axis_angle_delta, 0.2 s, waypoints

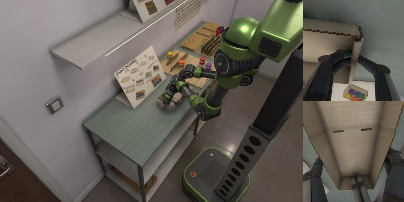R 520 14 904, -3 17 -98, -99 -17 0, 126, tips 0 -82 142, 12 81 142, -12 78 144. L 499 156 882, 25 3 -97, -16 99 -1, 3, tips 0 10 142, 12 -9 143, -12 -10 144. Base. Camera -199 918 2062, 50 -46 -74, -69 -72 -2

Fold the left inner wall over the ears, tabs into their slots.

right position: 0.1 0.0 -0.1; rotation: -0.29 0.95 -0.15 0.2; thumb: 0.0 0.1 0.0; index: 0.0 0.0 0.0; middle: 0.0 -0.1 0.0
left position: -0.2 0.1 -1.7; rotation: 0.53 0.84 -0.08 0.6; gripper: 0.0; thumb: 0.0 -1.8 -0.9; index: 0.0 1.3 -0.5; middle: 0.0 1.4 -0.6
base: 0.0 0.0 0.0
